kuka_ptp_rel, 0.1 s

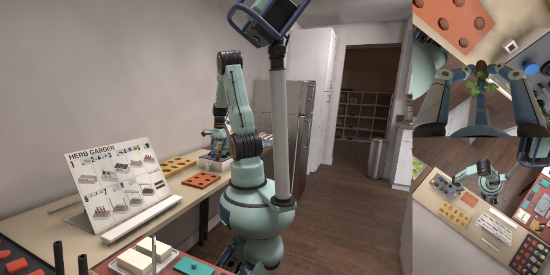R joints 92 15 125 13 41 18, -24 -386 135, 1 -1 -100, -50 -87 0, 25, tips 0 -20 147, 17 10 147, -18 10 146. Torso joints 275. Base. Camera 411 1023 517, -25 -95 -19, -97 24 3

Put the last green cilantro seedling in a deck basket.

PTP_REL {A1 1.81, A2 2.04, A3 -4.18, A4 -0.25, A5 2.44, A6 -1.16}
GRIP(9.7)
